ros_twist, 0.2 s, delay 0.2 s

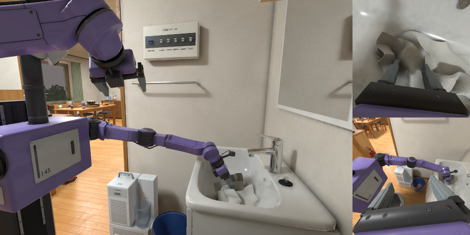R 449 -55 1207, -23 83 -50, 93 33 13, 94. L 793 351 726, 56 8 -83, 14 -99 0, 60. Camera 706 -500 1203, -23 96 -16, 97 23 0

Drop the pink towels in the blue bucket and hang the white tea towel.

right_twist: {linear: {x: 0.000, y: 0.000, z: 0.000}, angular: {x: 0.00, y: 0.00, z: 0.00}}
right_gripper: {position: 0.094}
left_twist: {linear: {x: 0.001, y: -0.001, z: -0.026}, angular: {x: 0.00, y: 0.00, z: 0.00}}
left_gripper: {position: 0.060}
